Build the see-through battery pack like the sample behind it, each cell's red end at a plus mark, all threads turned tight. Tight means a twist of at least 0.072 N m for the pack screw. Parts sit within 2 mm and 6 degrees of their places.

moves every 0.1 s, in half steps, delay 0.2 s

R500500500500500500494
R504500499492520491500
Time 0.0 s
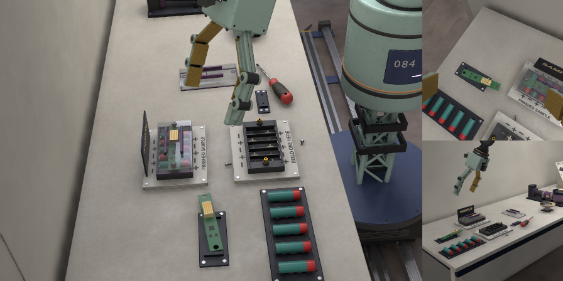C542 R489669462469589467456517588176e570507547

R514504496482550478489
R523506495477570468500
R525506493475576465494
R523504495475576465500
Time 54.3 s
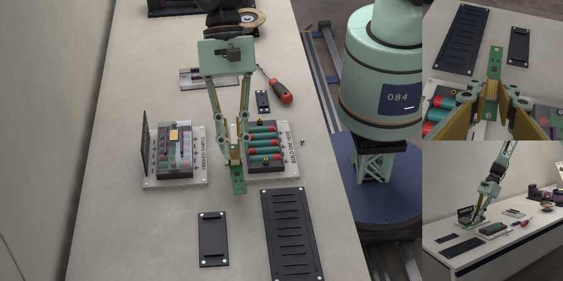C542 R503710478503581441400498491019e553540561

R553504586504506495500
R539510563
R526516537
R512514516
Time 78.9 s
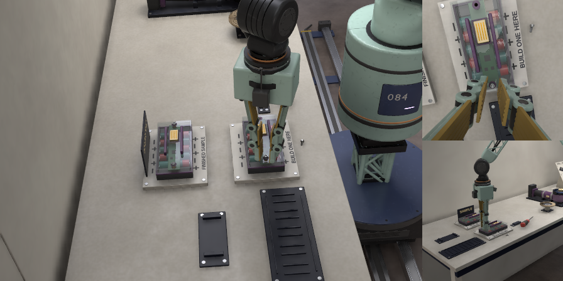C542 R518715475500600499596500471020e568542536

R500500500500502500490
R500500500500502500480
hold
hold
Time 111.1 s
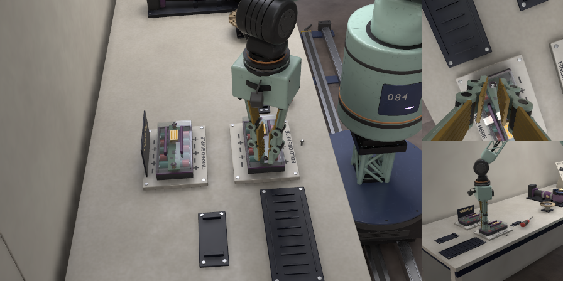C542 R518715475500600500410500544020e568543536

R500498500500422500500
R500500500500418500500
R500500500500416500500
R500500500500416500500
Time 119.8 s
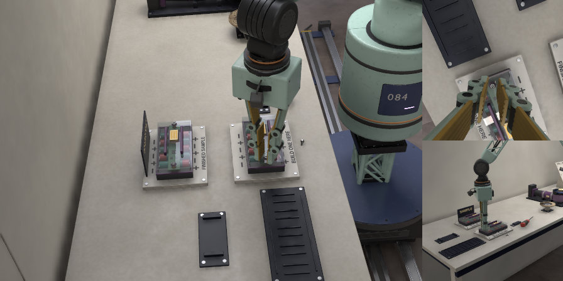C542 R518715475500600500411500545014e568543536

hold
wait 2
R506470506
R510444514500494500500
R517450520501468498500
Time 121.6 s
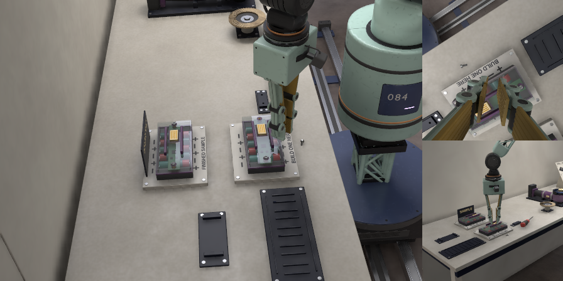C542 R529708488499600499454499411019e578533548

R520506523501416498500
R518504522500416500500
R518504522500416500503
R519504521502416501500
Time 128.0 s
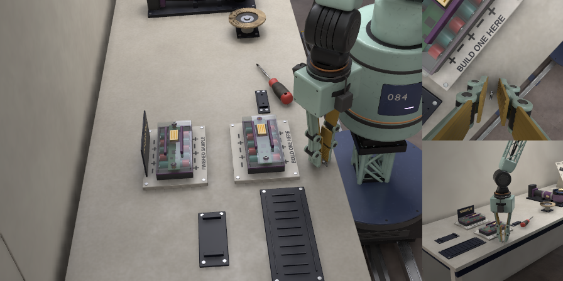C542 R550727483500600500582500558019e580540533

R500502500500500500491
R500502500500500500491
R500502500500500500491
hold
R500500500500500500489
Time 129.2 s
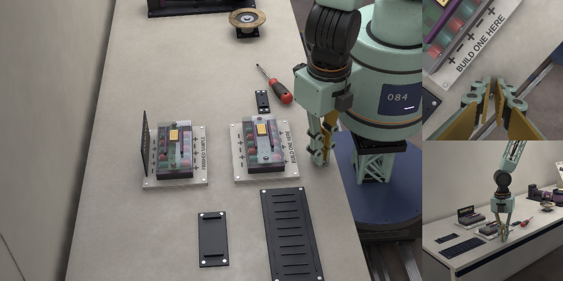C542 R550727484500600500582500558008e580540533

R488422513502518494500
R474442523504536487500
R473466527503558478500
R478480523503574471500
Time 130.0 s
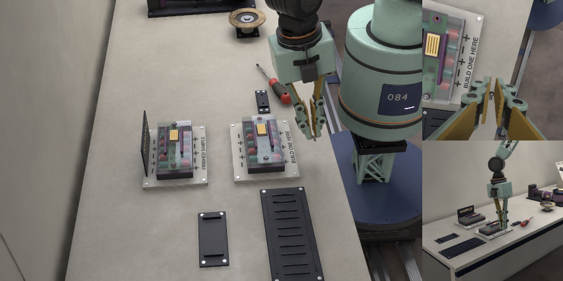C542 R543711490521598495598479499008e572535549

R473496525502578459500
R473496525501576456500
R473496525502574454500
R473496525500574452500
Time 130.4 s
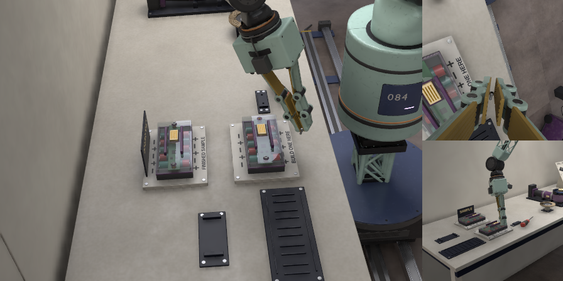C542 R538709495541588478571454447008e556539556

R473496525501572450500
R471496525500572448500
R474494523498570445500
R474494523496568444500
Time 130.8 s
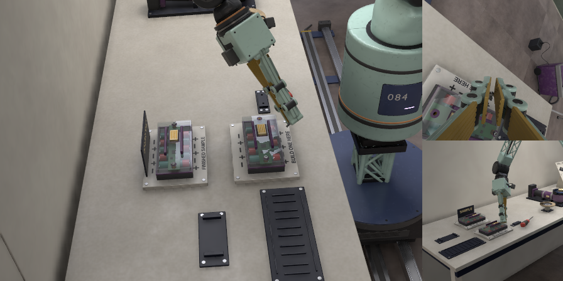C542 R532708500551572453514439422008e540546566

R474494523495566444500
R474496523495564442500
R474496521494562439500
R477498520494562439500
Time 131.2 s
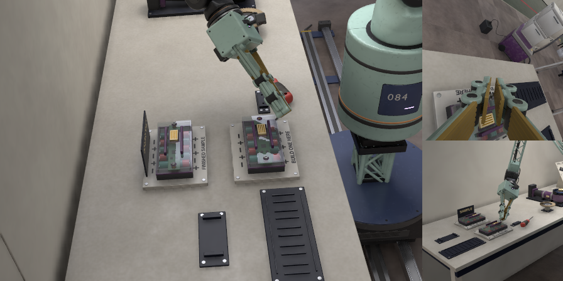C542 R526707505545550426451445433008e523554579

R479498519493560437500
R479500519492558439500
R474502521492554445500
R474506523493546456500
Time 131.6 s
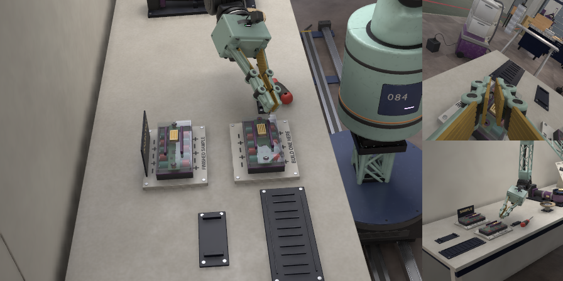C542 R521706509524530408408476468008e510565590

R479524519495528475500
R488538511
R494530505
hold
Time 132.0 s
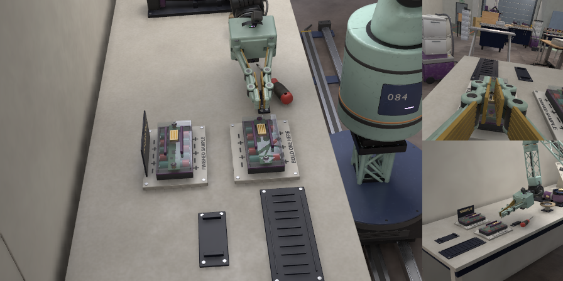C542 R516709513504521402400500496008e500575595

R501500498502500501500
hold
hold
R500502500
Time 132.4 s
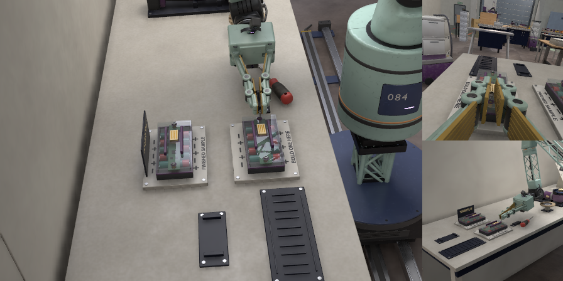C542 R516712514504521402400501496008e498577595

R500506500
R500508500
R500508500
R500506500
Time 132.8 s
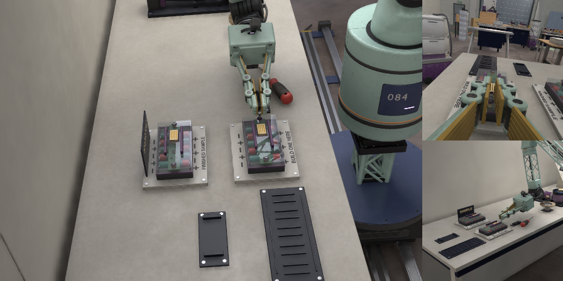C542 R516713514504521402400500496008e498578595

R500506500
R500506500
R500508500
R500506500
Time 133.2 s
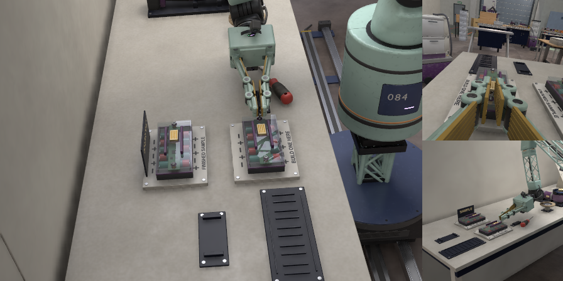C542 R516714514504521402400500496008e496579595

R500506500
hold
hold
R501500498500500500510
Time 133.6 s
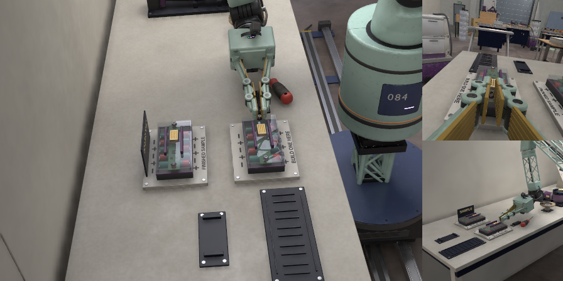C542 R516715514504521402400500496008e495581595

R500500500500500500509
hold
hold
hold
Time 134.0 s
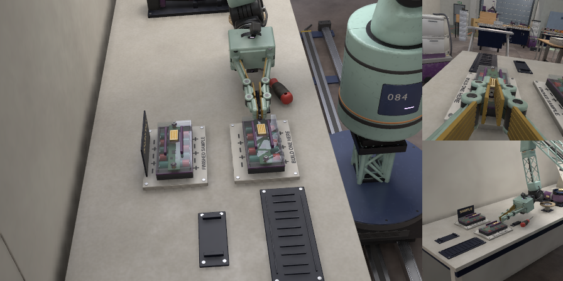C542 R516715514504521402400500496017e495581595

hold
R499470496500498500500
R500446494503492505500
R504452495507472523500
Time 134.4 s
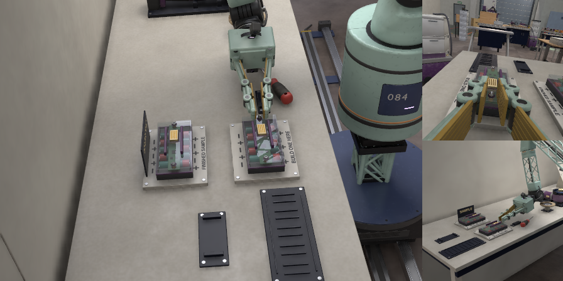C542 R516714513505521402400501495017e497579595

R501482498514450542500
R501496498517438552500
R503498499521438555500
R501500496520438557500
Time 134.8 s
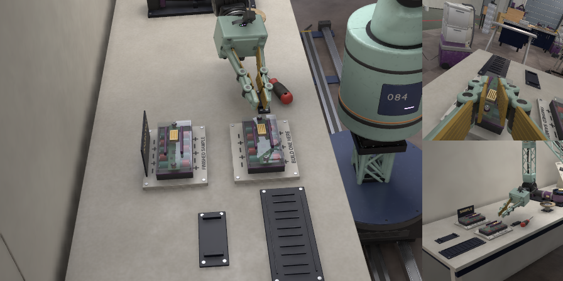C542 R516707513527533410409477464017e512563591

R501498496522438557500
R499500496524440556500
R501498496524440556500
R501498496522438555500
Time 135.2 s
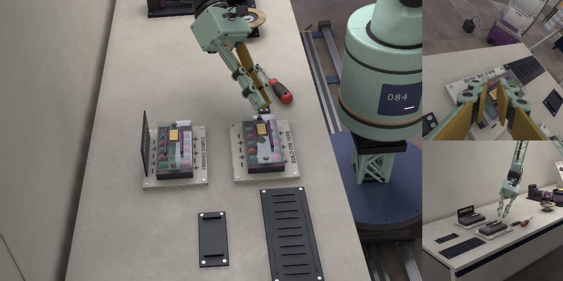C542 R516707512544556430443457430017e524553583

R501498496522436555497
R501500496521436553500
R502502494521436553500
R501502496519434552500
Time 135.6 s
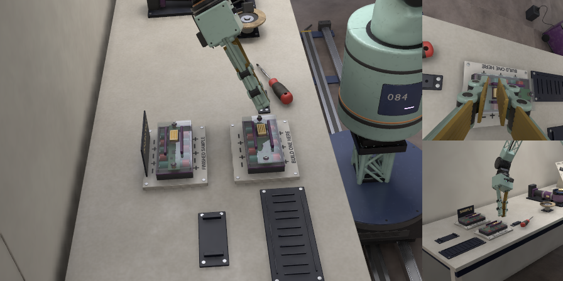C542 R516706512541582461499458409015e543542572

R501500496520432550500
R501502498519430548500
R501504496515432545500
R502512494510448535500
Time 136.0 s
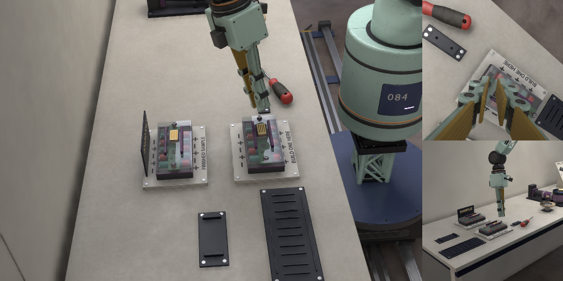C542 R516707511517598492560483422014e564534562

R504524495507466523500
R501530498505482512500
R504526501
R499524502
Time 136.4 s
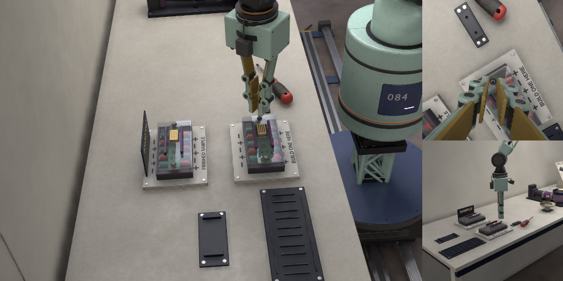C542 R516711510500600500582500443014e571533557

R502522501
R500514500
hold
hold
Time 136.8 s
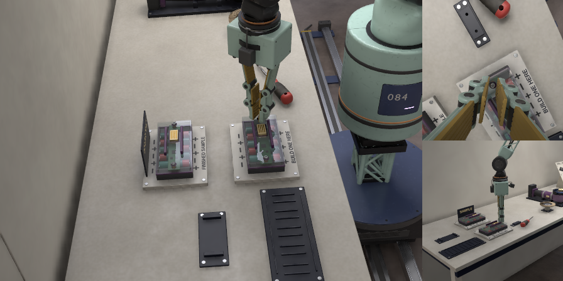C542 R516715510500600500582500443014e568535555

hold
R502500501500500500486
hold
hold
hold
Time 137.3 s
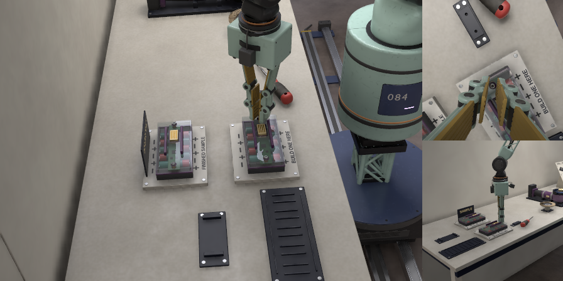C542 R516715510500600500582500443013e568534555

hold
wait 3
R500500500498534499500
R500500500498568499500
R500500500500582500500
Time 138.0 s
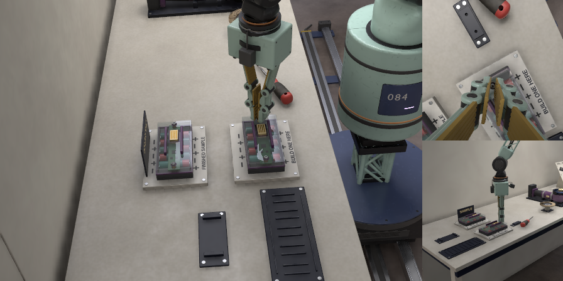C542 R516715510500600500581500441008e568534555

R500500500500582500500
R500500500500580500500
R500500500498580499500
R500500500500582500500
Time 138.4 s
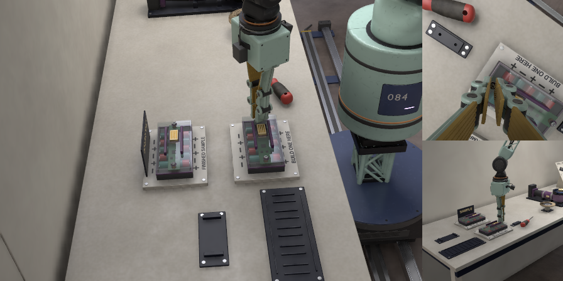C542 R516715510499600500540500408008e569534555

R500500500500582500500
R500500500500582500500
R500500500498582499500
R500500500498580499500
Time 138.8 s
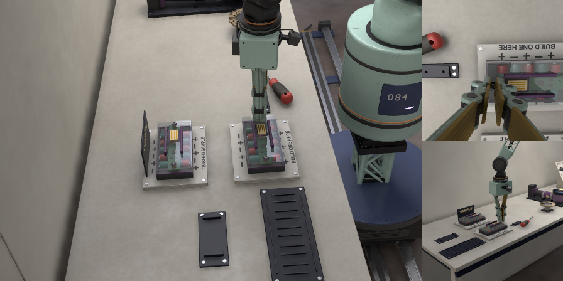C542 R516715510499600500473500404008e568535555

R500500500500580500500
R500500500500582500500
R500500500500582500500
R500500500498582499500
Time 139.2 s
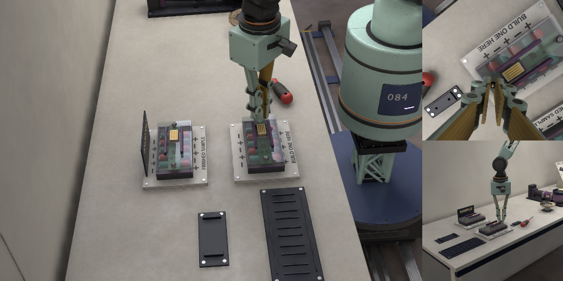C542 R516715510499600501423500436008e568535555

R500500500500582500500
R500500500500580500500
R500500500500580500500
R500500500500582500500
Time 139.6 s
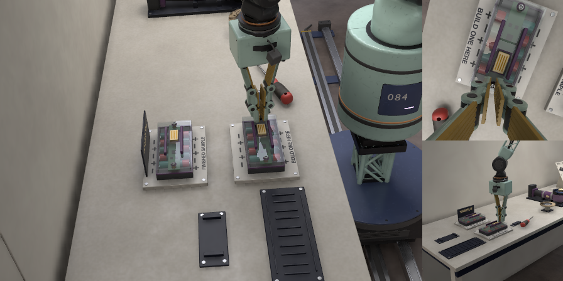C542 R516715510500600501400500491008e568535555

R500500500500582500500
R500500500500570500500
R500500500500540500500
R500500500500514500510
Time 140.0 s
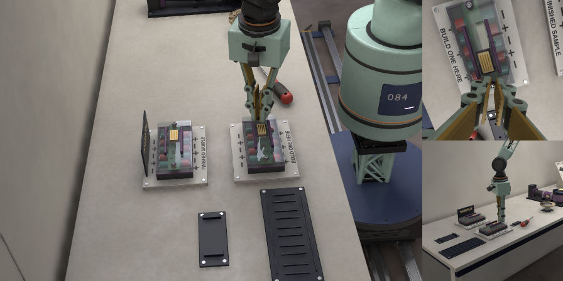C542 R516715510500600501413500549008e568535555

R500500500500502500505
hold
hold
hold
